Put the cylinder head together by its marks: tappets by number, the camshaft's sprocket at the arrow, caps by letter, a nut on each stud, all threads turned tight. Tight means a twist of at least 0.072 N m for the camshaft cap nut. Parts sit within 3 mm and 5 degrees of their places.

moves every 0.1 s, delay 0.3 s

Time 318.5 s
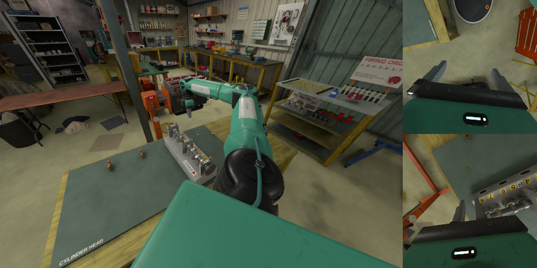C539 R480619447501600499531499405022e547558383 L395527193500600500517500401110e416505109 E434538

R508501501500486500500
R509505501500483500500
R510508501500482500500
R510510501500481501500
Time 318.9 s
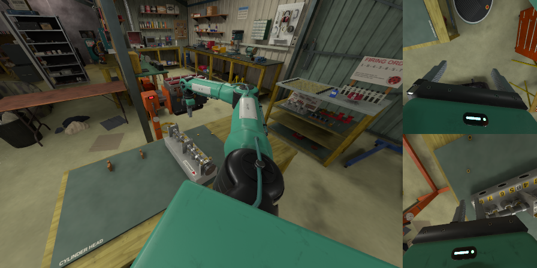C539 R482619448501600499538499408022e547558382 L395527193500600500517500401110e416505109 E434538

R511511501501481501505
R510513501501481500500
R509514501500482500500
R508514501500482500500
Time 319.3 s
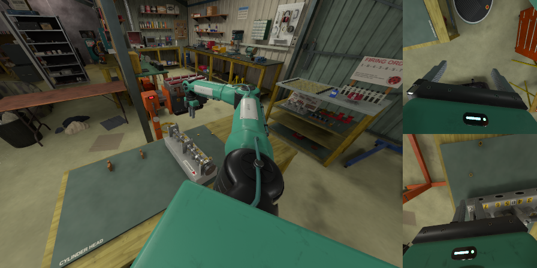C539 R485622449500600499560499420022e549559382 L395527193500600500517500401110e416505109 E434538

R508515501500482500500
R508516501500481500500
R507517501500481500500
R506516500501482500500
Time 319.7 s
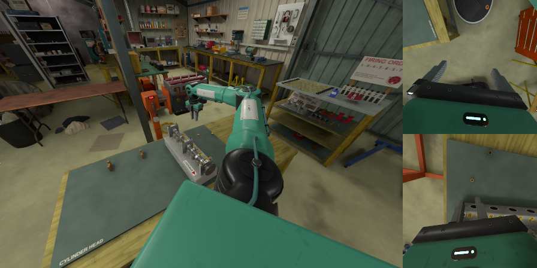C539 R489628450500600500580499439027e551560381 L395527193500600500517500401110e416505109 E434538

R506517500501482501500
R505518500500482501500
R505518500500482500500
R503519499500481500500
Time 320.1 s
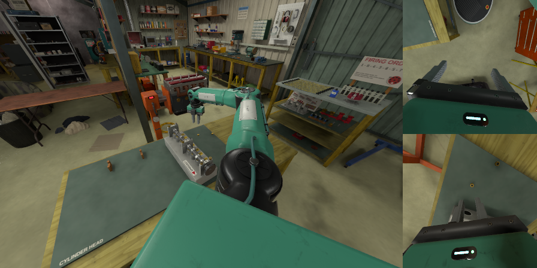C539 R492636451501600500593499463027e551561381 L395527193500600500517500401110e416505109 E434538

R503520499501482500500
R502521499501485500500
R502521499500489500500
R501516499500494500500
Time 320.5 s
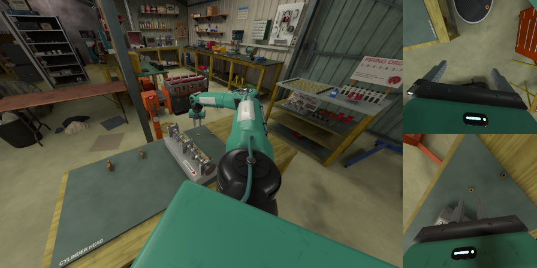C539 R494644451500600500599500489027e550563382 L395527193500600500517500401110e416505109 E434538

R500509499
R500504499
hold
R501500498
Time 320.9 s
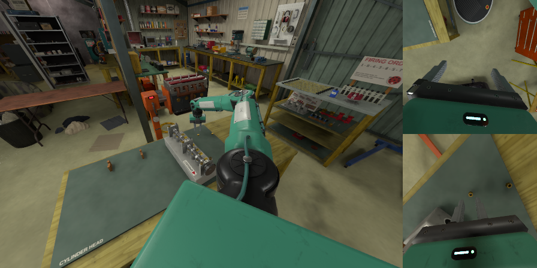C539 R494653451500600500600500506027e547564382 L395527193500600500517500401110e416505109 E434538

hold
hold
hold
hold
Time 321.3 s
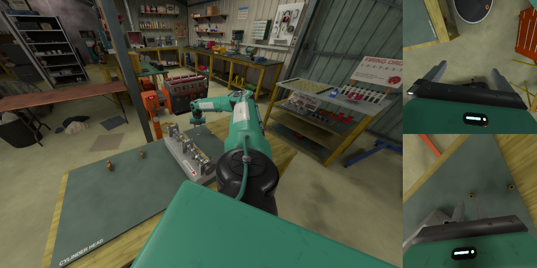C539 R494655451500600500600500506027e547565382 L395527193500600500517500401110e416505109 E434538

R501503500500499500500
R502509500e492499502
R502516500500498500500
R502518500
R502516499
R502509499
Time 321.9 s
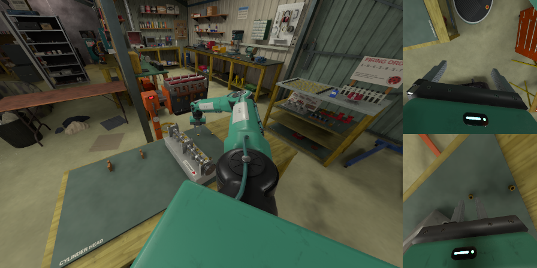C539 R495657451500600500600500507027e545565383 L395527193500600500517500401110e416505109 E434538

R501503498
R500500499
hold
R500498499500499501473
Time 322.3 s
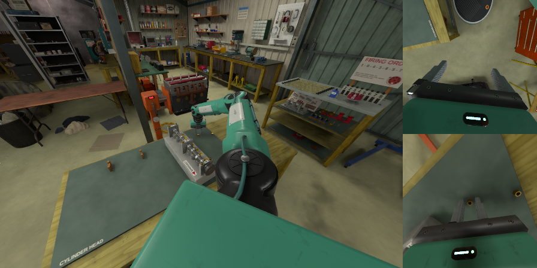C539 R495664452500600500600500508027e542566383 L395527193500600500517500401110e416505108 E434538

hold
R501498499501500500500
hold
hold
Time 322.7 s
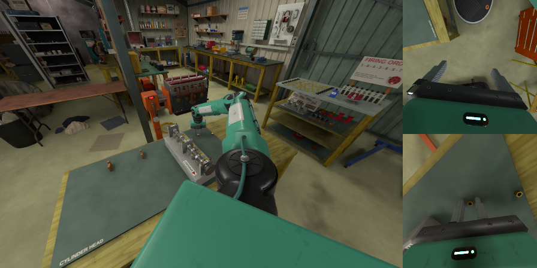C539 R495665452500600500600500509018e542567383 L395527193500600500517500401110e416505109 E434538

R500499498
hold
hold
R501493499e503504499 Le500503503
R500485499500499500500
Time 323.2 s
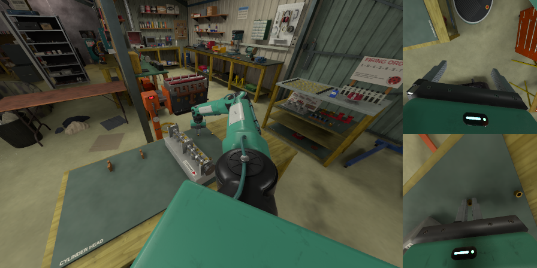C539 R495664452500600500600500509011e542566383 L395527193500600500517500401110e416505109 E434538

R499473498500495500500
R498464497500491500500
R496462495500486500500
R494464495500482500500
R490467494500481500500
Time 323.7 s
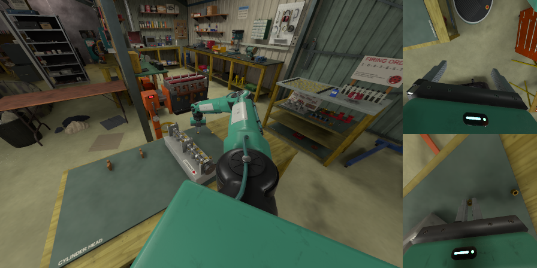C539 R495657452500600500599500512011e546565382 L395525193500600500517500401110e416504109 E434538

R489469494500481500500
R486469492500481500500
R485469491500481500500
R484471490500481500500
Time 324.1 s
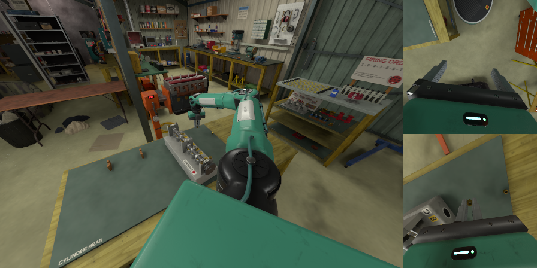C539 R492643450500600500594500535011e550562382 L395525193500600500517500401110e416505109 E434538

R482473490500481500500
R480475489500481500500
R479476488500481500500
R479478488500481500500
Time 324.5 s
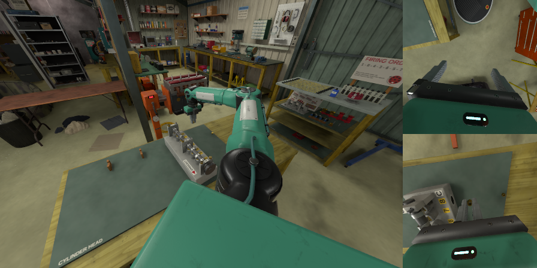C539 R486631447500600500581500559011e551561381 L395525193500600500517500401110e416505109 E434538

R479479488500481500500
R477481487500481500500
R477484487500481500500
R477486487500481500500e484493503
